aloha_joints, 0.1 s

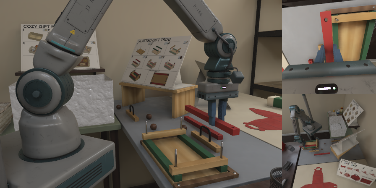R joints 59 27 10 109 -7 45 -90, 363 -370 132, 0 -1 -100, -72 70 0, 21. Torso joints 605. Base. Camera -311 -479 350, 86 47 -20, 48 -88 -2
[1.026, 0.471, 0.181, 1.898, -0.124, 0.780, -1.578, 0.19, 0.605, 0.000, 0.000, 0.000]

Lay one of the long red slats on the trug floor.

[1.032, 0.443, 0.183, 1.967, -0.124, 0.739, -1.585, 0.00, 0.605, 0.000, 0.000, 0.000]
